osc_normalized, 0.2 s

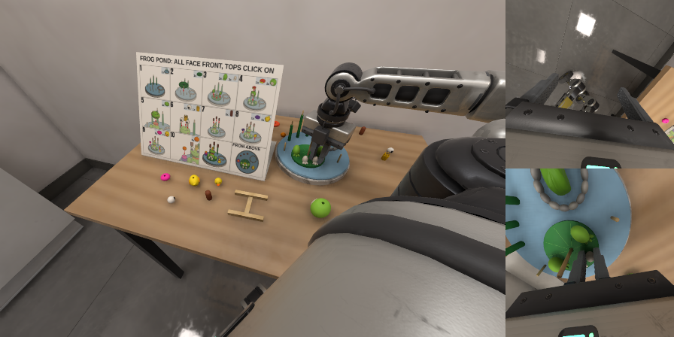R 276 -435 54, 1 -1 -100, -99 -14 0, 15. L 380 311 133, 0 0 -100, 70 -71 0, 110. Base. Head -40 47. Camera 101 -51 406, 53 -44 -73, -64 -77 0

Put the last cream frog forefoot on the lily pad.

[0.000, 0.000, 0.017, 0.000, 0.000, 0.000, 0.88, 0.000, 0.000, 0.000, 0.000, 0.000, 0.000, -1.00, 0.000, 0.000, 0.000, 0.000, 0.000]
